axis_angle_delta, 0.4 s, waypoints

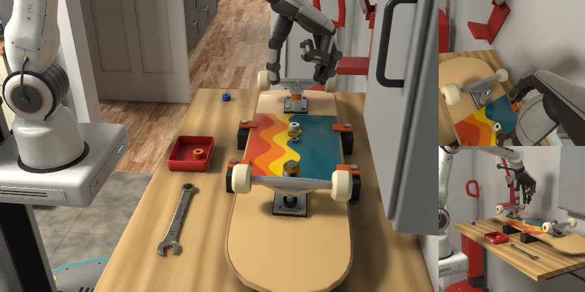R 645 110 177, -8 -14 -99, 88 45 -13, 92, tips 21 12 177, 33 126 178, 9 126 178, -14 57 94, -30 56 85. Base. Camera 647 -903 573, -16 85 -50, 99 16 -4

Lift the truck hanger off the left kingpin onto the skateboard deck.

position: 0.2 3.3 1.3; rotation: -0.20 0.24 0.95 20.4; gripper: 5.8; thumb: 0.0 1.6 0.0; index: 0.0 -2.0 0.0; middle: 0.0 -2.0 0.0; ring: 0.0 0.0 -0.1; little: 0.0 0.0 0.0
